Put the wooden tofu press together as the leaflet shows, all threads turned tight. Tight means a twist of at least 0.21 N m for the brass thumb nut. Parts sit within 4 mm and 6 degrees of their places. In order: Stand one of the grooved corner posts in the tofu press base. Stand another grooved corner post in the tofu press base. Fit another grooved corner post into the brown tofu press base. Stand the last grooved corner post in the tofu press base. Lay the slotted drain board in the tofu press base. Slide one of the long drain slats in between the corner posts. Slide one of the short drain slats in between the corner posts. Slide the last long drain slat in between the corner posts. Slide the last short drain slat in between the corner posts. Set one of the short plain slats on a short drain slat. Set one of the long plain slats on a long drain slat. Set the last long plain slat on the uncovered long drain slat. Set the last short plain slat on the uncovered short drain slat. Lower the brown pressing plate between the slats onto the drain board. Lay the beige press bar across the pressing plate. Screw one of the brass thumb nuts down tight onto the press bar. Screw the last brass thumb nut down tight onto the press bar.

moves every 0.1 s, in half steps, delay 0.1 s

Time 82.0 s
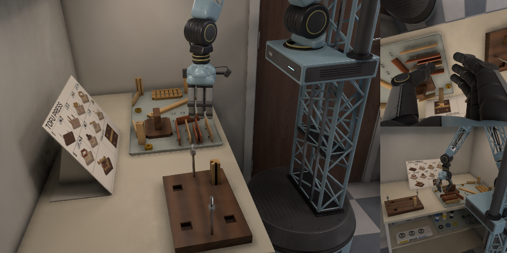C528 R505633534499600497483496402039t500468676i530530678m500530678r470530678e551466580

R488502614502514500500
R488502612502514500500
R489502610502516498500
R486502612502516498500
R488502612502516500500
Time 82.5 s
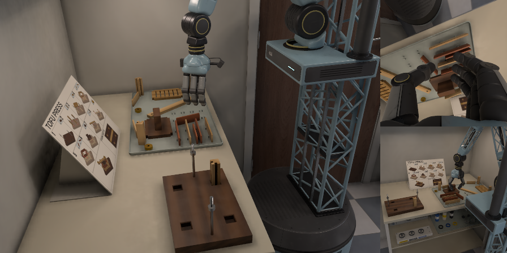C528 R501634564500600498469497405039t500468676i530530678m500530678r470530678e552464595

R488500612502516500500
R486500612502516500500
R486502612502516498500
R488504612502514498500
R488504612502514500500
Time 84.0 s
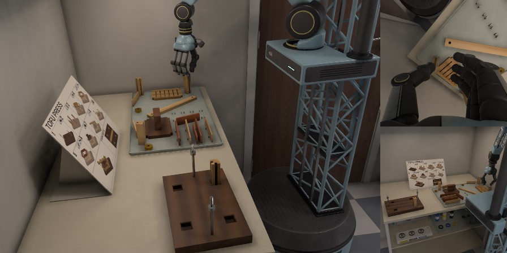C528 R491636652500600500432500426039t500468676i530530678m500530678r470530678e551470636

R498506530
R497506512500502500500
R499504504
hold
hold
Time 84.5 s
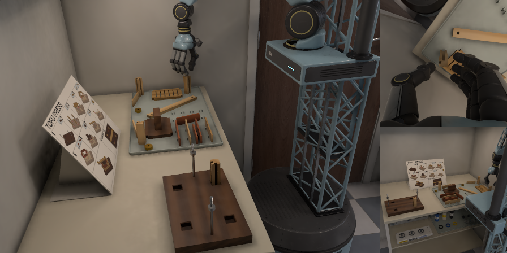C528 R491638658500600500430500428039t500468676i530530678m500530678r470530678e550471638

hold
hold
hold
R498510500
R498522500
R498538500
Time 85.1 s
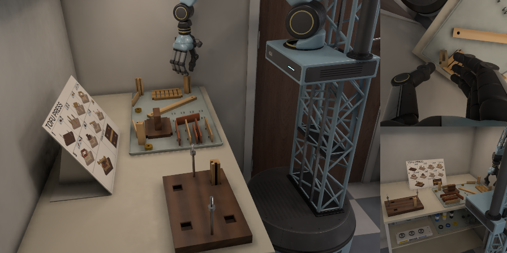C528 R491640658500600500430500428039t500468676i530530678m500530678r470530678e549473639

R498544500
R500540500
R500528500
R502514500
hold
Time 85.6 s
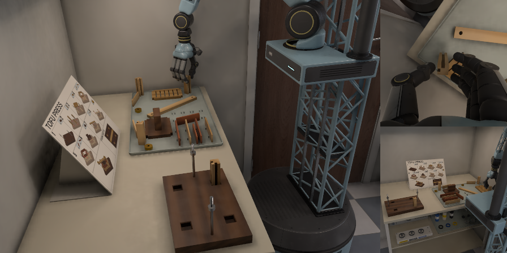C528 R490649658500600500430500428039t500468676i530530678m500530678r470530678e543478641

hold
hold
R500500500t500501500i500499500m500498500r500499500
R500502500t500505500i500495500m500495500r500495500
Rt500508500i500492500m500492500r500492500
Rt500510500i500490500m500494500r500490500
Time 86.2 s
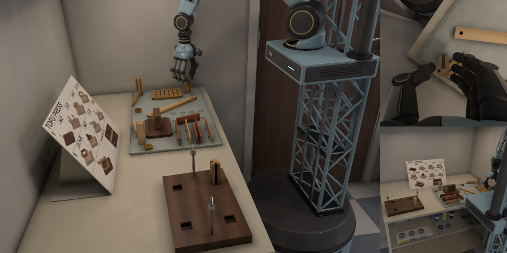C528 R490649658500600500430500428032t500471676i530526678m500526678r470526678e543478641

Rt500503500i500499500m500498500r500499500
Ri500500501m500499500r500500501
Rt500502500i500498500m500496500r500498500
Ri500499500m500499500r500499500
Rt500505499i500498499m500499499r500498499
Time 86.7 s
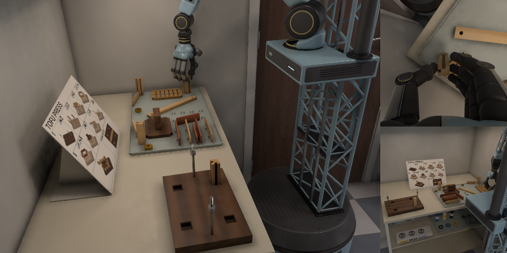C528 R490649658500600500430500428024t500476676i530522678m500523678r470522678e543478641

Rm500499499
Ri500498500m500497499r500498500
Rm500496499
R500498500
R500490498
R499478496t500503499m500496499
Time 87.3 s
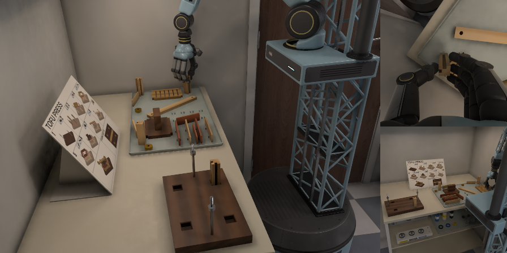C528 R490649658500600500430500428023t500478676i530520678m500524678r470520678e543477641

R498466479
R499460457500504500500
R497464428500506500500
R496472403500508500500
R495480392500510500500
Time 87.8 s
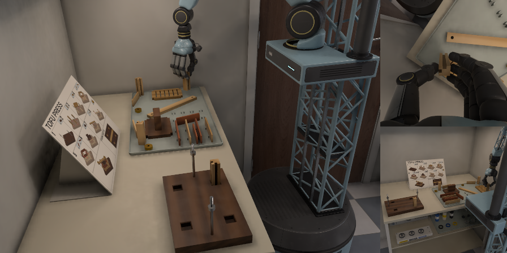C528 R490640647500600500428500430023t500478676i530520678m500524678r470520678e547471630

R493484390500510500500
R493486390500510500500
R493488390500510500500
R495490390498510500500
R495492390498510500500
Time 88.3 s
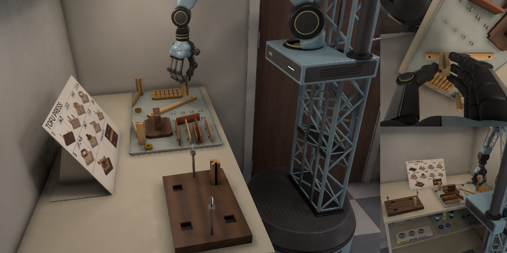C528 R488636618499600501422500438023t500478676i530520678m500524678r470520678e547467612

R493492392498510500500
R491490390500508500500
R493490390500508500500
R493492390498510500500
R493492390498510500500
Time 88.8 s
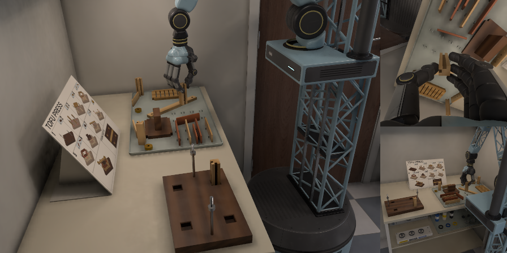C528 R486634588500600501417500445023t500478676i530520678m500524678r470520678e547467595

R493492390498510500500
R493492390498510500500
R493494392500510500500
R491494392500510500500
R492494388498510502500
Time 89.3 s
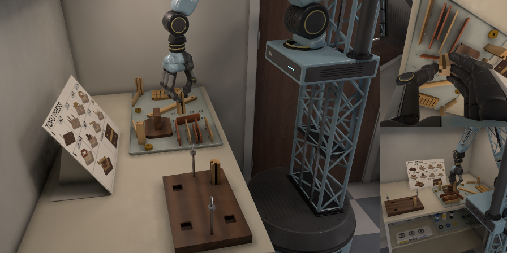C528 R484632559500600501412501453023t500478676i530520678m500524678r470520678e547469579

R493492390498510502500
R493492392500510500500
R493494390500508500500
R493496390498508500500
R495496390498510500500
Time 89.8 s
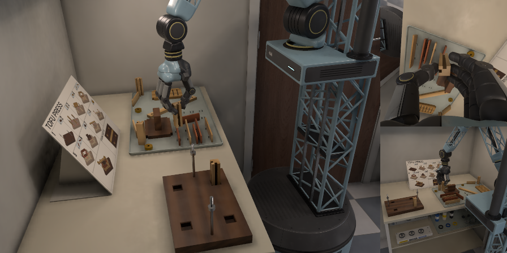C528 R482630529500600501408500461023t500478676i530520678m500524678r470520678e547473564

R493494390498510502500
R495496389500510502500
R497498391500510500500e506530434
R499502391498510500500
R499502389498510502500
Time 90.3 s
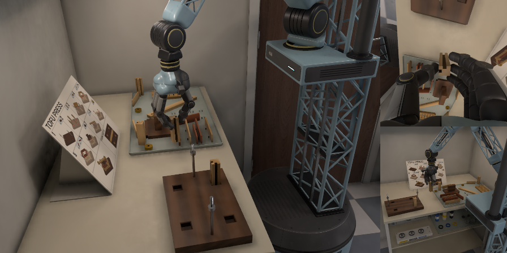C528 R481630500500600501404501470023t500478676i530520678m500524678r470520678e548481547

R501504392500510502500
R503508392500510500500
R505516391498510500500
R506524397498510502500
R506534415500508502500
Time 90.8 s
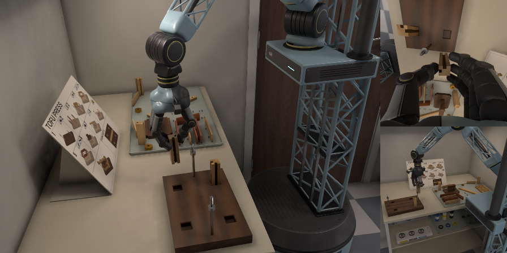C528 R481632471501600500402501480023t500478676i530520678m500524678r470520678e548493530

R505544438500506502500
R503538466
R501526488
R500510500
R500506502498500500500
